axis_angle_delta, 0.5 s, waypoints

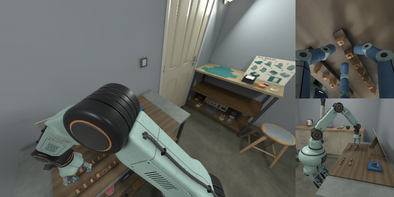R 391 307 41, -1 -1 -100, 50 -86 0, 40, tips 0 -28 147, 24 14 147, -24 14 147. Base. Camera 41 155 650, 60 -51 -61, -64 -77 0

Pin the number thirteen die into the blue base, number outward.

position: 0.0 -0.1 -0.1; rotation: 0.76 -0.62 0.18 0.1; gripper: 2.8; thumb: 0.0 0.5 0.0; index: -0.4 -0.3 0.0; middle: 0.6 -0.3 0.0
base: 0.0 0.0 0.0
